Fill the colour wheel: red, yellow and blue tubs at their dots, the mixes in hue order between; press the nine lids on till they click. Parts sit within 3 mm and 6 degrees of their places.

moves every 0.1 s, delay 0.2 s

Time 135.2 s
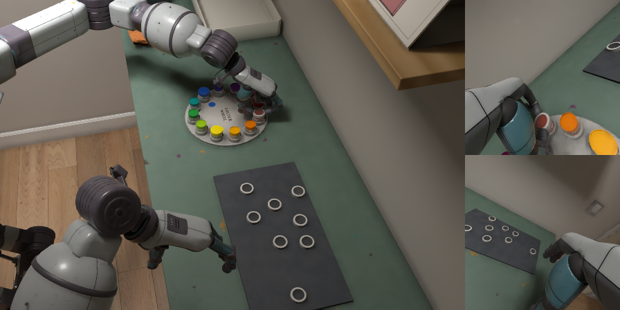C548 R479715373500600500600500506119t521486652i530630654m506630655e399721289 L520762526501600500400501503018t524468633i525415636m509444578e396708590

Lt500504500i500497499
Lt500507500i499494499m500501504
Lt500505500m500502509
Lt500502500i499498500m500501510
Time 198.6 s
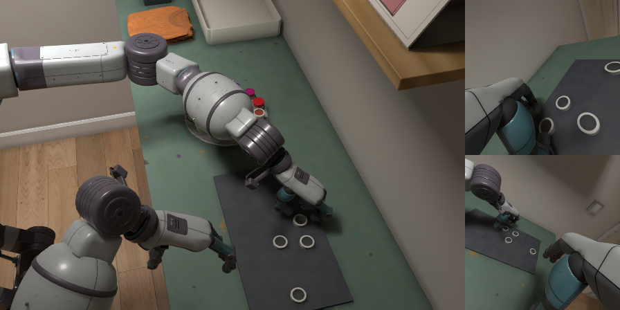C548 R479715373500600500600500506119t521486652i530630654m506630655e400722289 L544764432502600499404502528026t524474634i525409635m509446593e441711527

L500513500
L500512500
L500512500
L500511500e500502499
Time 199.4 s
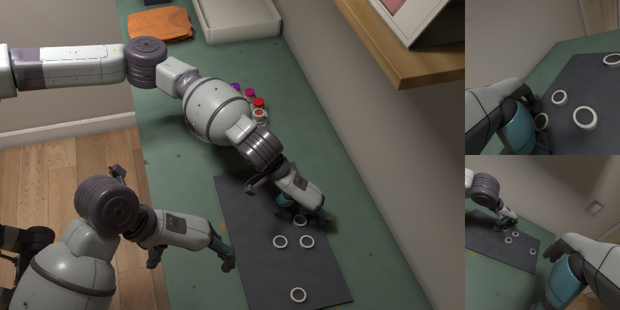C548 R479714373500600500600500506119t521486652i530630654m506630655e399721289 L544770432502600499404502528026t524474633i525408634m509446593e441713526

Li500505501
Li501505500
Li501505500
Lt501502500i501505500
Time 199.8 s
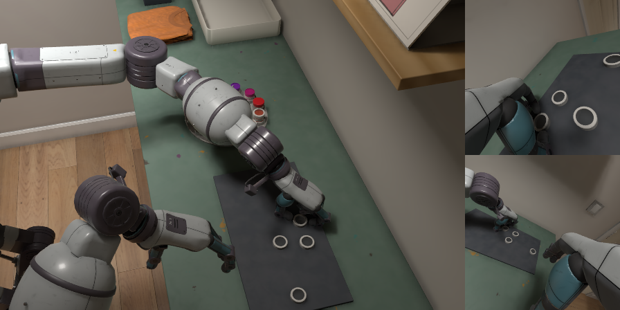C548 R479714373500600500600500506119t521486652i530630654m506630655e399721289 L544770432502600499404503528023t524472633i525411635m509446593e441713527

Li500505500
Li500505500
Li500505500
hold
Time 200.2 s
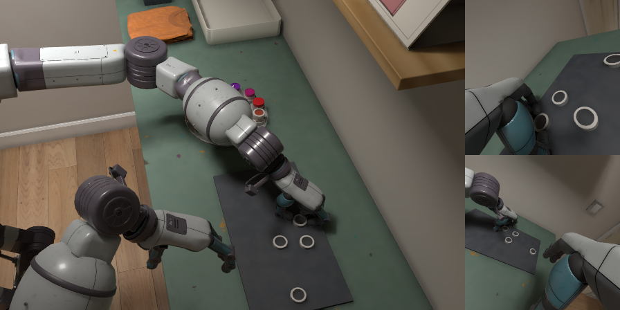C548 R479714373500600500600500506119t521486652i530630654m506630655e399721289 L545770432502600499404503528022t524472633i525414635m509446593e441713526

Li500504501
Li500504501
hold
Li500505500
hold
Li500502500
Lt500496500i500503499m500500499
Lt501491498i502508497m500500496
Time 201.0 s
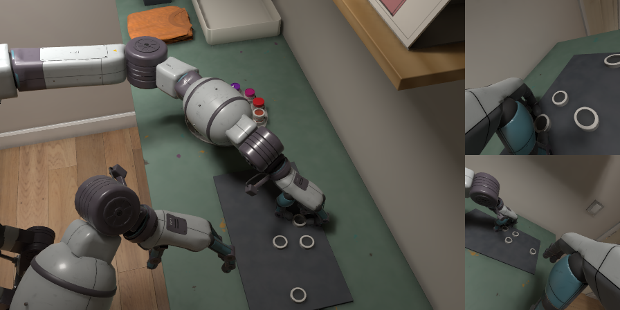C548 R479714373500600500600500506119t521486652i530630654m506630655e399721289 L545770432503600499404503528020t524473633i526418635m509446593e441713527

Lt501488497i502512495
Lm500500496
Lt501489498i502513496m500500496
Lt501490497m500500496
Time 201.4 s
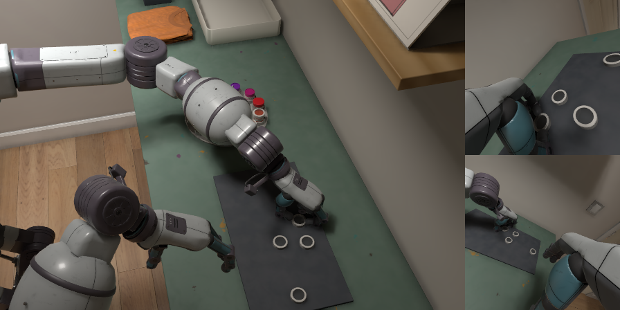C548 R479714373500600500600500506119t521486652i530630654m506630655e399721289 L544770432502600499404502528017t524469632i526418634m509446589e441713527

Lm500500496
hold
Lm500500496
hold
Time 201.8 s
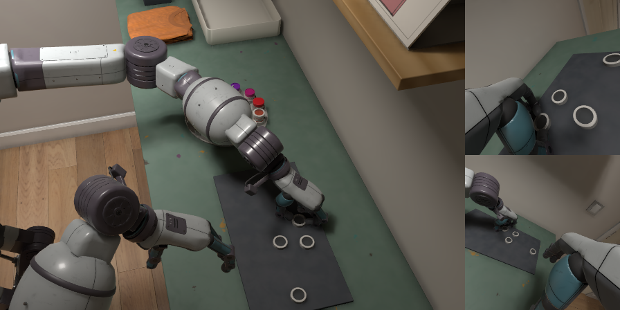C548 R479714373500600500600500506119t521486652i530630654m506630655e399721289 L544770432502600499404502529016t524469633i526418635m509446584e441713527

hold
Lm500499498
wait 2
L502498499
L501488500
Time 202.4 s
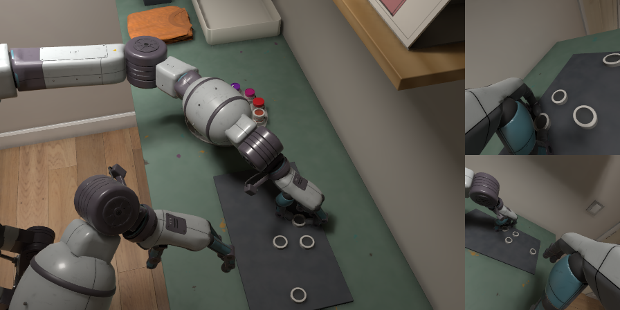C548 R479714373500600500600500506119t521486652i530630654m506630655e399721289 L544770432502600499404502529016t524469633i526418635m509445580e441713527

L499477502500499500500
L494470508
L487472518500498500500e494484522
L482478527500498500500
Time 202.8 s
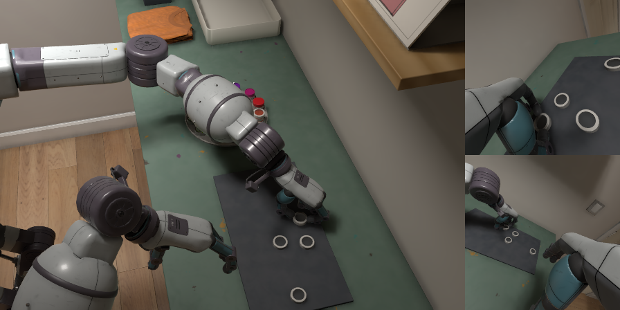C548 R480715373499600500600501506119t521486652i530630654m506630655e399721289 L544765433502600499404502528016t525468633i526418635m509445579e441711527

L478487533500498501500
L476494535500498501500
L476498536500497501500e481497539
L475499536
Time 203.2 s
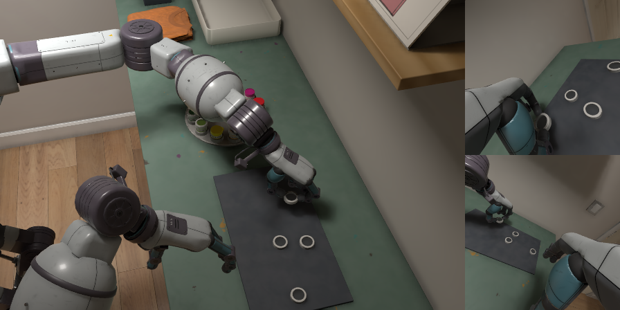C548 R479714373500600500600500506119t521486652i530630654m506630655e399721289 L537755443502600499403503525016t525468633i526418635m509445579e437707540

L475499536500498501500
L475501536500497501500
L476501536e477499533
L476501536500498501500e476498532
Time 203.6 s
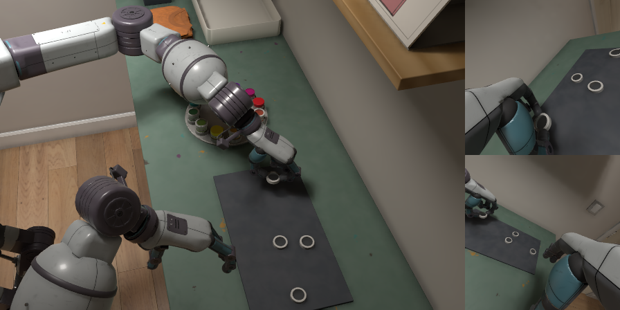C548 R479714373500600500600500506119t521486652i530630654m506630655e399721289 L526754458503600499402503522016t525468633i526418635m509445579e428706556

L475500536500498501500e474498532
L475501536500498501500e473499531
L476501536500497501500e472498530
L476501536
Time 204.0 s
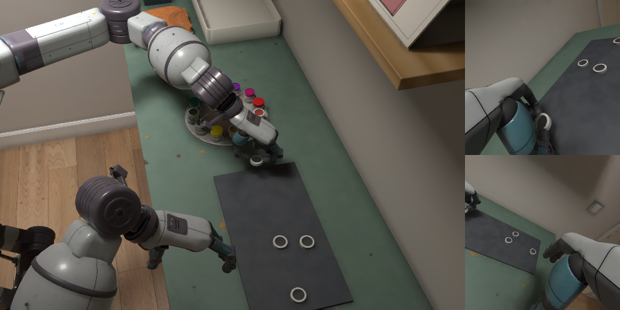C548 R479715373500600500600500506119t521486652i530630654m506630655e399721289 L516754474503600499402503518016t525468633i526418635m509445579e417706571

L475500536500498501500
L475500536500497501500
L476501536501497501500
L476501535501498501500e467495524
